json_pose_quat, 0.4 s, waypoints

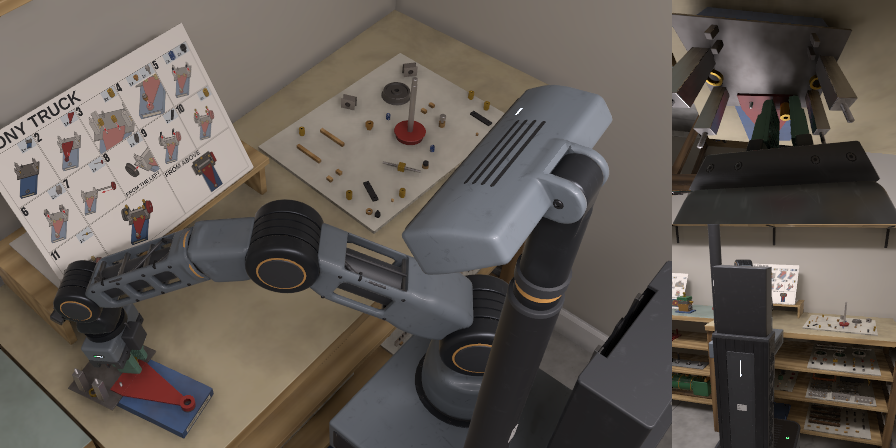R 500 326 49, -16 -10 -98, 51 -86 1, 16. Base. Camera -205 616 1186, 43 -49 -76, -75 -66 0
{"arm": {"position": [0.500, 0.326, 0.049], "rotation": [0.028, 0.961, 0.260, -0.093], "gripper": 0.016}, "base": [0.000, 0.000, 0.000]}

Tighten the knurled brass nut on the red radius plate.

{"arm": {"position": [0.488, 0.316, 0.051], "rotation": [0.028, 0.961, 0.260, -0.094]}, "base": [0.000, 0.000, -0.001]}
